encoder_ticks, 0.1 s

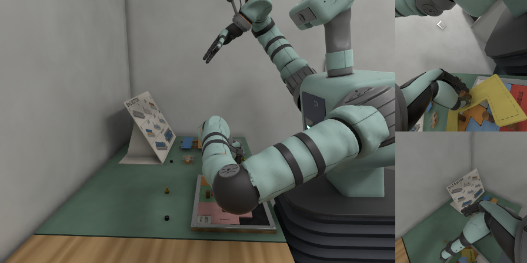R joints 152 75 -87 124 -114 115 -53, 405 -129 451, 52 50 -70, 39 -86 -33, 81, tips 13 -10 103, 18 89 104, 3 90 105. L joints 69 32 -62 110 114 -64 -22, 325 -90 91, -10 -25 -96, 45 85 -26, 6, tips 13 -29 104, 21 -47 106, 5 -48 105. Torso joints 204. Base. Camera 396 784 433, 6 -97 -25, -100 -6 0
3775,2905,1063,3461,751,3354,1441,81,13,-10,103,18,89,104,3,90,105,2838,2408,1339,3302,3346,1320,1799,6,13,-29,104,21,-47,106,5,-48,105,204,0,0,2048

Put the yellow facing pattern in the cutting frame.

3775,2905,1063,3461,751,3355,1441,81,13,-10,103,18,89,104,3,90,105,2831,2443,1347,3312,3476,1231,1692,0,14,-39,101,19,-41,104,5,-45,103,204,0,0,2048
